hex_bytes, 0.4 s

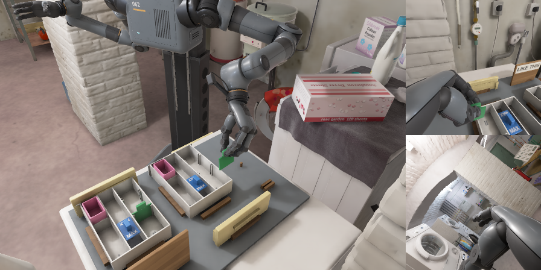R -708 313 1223, 4 -7 -100, -100 -5 -4, 96, tips 17 -13 122, 29 106 124, 6 107 125, -18 107 121. L 66 507 572, -43 82 -38, -63 3 78, 2, tips 17 -36 123, 24 -55 125, 6 -55 124, -13 -42 57. Base. Camera 646, 0 62 78, 100 0 0

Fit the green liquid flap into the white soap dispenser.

80080080080080080000080080080080080080080080080080080080097E9F59298187B0804FFF800800800800800800800800800800800800800800800
